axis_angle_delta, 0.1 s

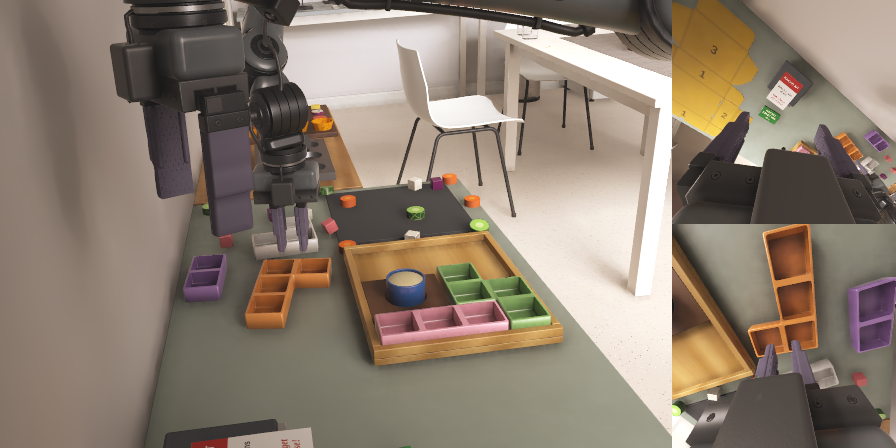R 201 -247 70, 0 0 -100, 90 -44 0, 23. L 394 187 337, 5 4 -100, 22 -98 -3, 94. Base. Camera 462 658 517, -32 -86 -41, -93 37 -7

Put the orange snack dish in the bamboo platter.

right position: 0.0 0.0 -1.3
base: 0.0 0.0 0.0
